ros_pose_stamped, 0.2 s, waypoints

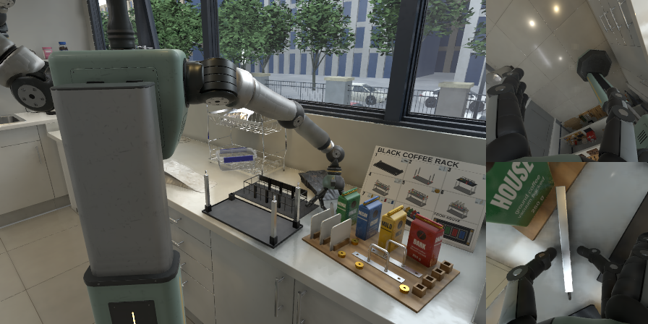R 328 -692 23, -33 9 -94, 30 95 -1, 32, tips 0 -26 145, 23 103 129, 0 24 146, -23 97 134. L 308 467 551, 0 0 -100, 0 -100 0, 126, tips 0 76 145, 23 -74 147, 0 -74 147, -23 -74 147. Base. Camera -801 -259 661, 94 -5 -34, -6 -100 -2
right_pose: {position: {x: 0.3282, y: -0.6918, z: 0.0226}, orientation: {x: -0.149, y: -0.973, z: -0.022, w: 0.174}}
right_gripper: {position: 0.0316}
right_thumb: {thumb_x: 0.0000, thumb_y: -0.0257, thumb_z: 0.1449}
right_index: {index_x: 0.0230, index_y: 0.1028, index_z: 0.1290}
right_middle: {middle_x: 0.0000, middle_y: 0.0237, middle_z: 0.1462}
right_ring: {ring_x: -0.0230, ring_y: 0.0973, ring_z: 0.1338}
left_pose: {position: {x: 0.3079, y: 0.4668, z: 0.5507}, orientation: {x: 1.000, y: 0.000, z: -0.001, w: 0.000}}
left_gripper: {position: 0.1261}
left_thumb: {thumb_x: 0.0000, thumb_y: 0.0757, thumb_z: 0.1449}
left_index: {index_x: 0.0230, index_y: -0.0740, index_z: 0.1466}
left_middle: {middle_x: 0.0000, middle_y: -0.0740, middle_z: 0.1466}
left_ring: {ring_x: -0.0230, ring_y: -0.0740, ring_z: 0.1465}
base: {forward: 0.0000, left: 0.0000, turn_left: 0.000}

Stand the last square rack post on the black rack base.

right_pose: {position: {x: 0.3283, y: -0.6916, z: 0.0182}, orientation: {x: -0.148, y: -0.974, z: -0.021, w: 0.172}}
right_gripper: {position: 0.0231}
right_thumb: {thumb_x: 0.0000, thumb_y: -0.0204, thumb_z: 0.1448}
right_index: {index_x: 0.0230, index_y: 0.1027, index_z: 0.1291}
right_middle: {middle_x: 0.0000, middle_y: 0.0197, middle_z: 0.1462}
right_ring: {ring_x: -0.0230, ring_y: 0.1024, ring_z: 0.1289}
left_pose: {position: {x: 0.3075, y: 0.4669, z: 0.5507}, orientation: {x: 1.000, y: 0.001, z: 0.000, w: 0.000}}
base: {forward: 0.0000, left: -0.0003, turn_left: 0.001}
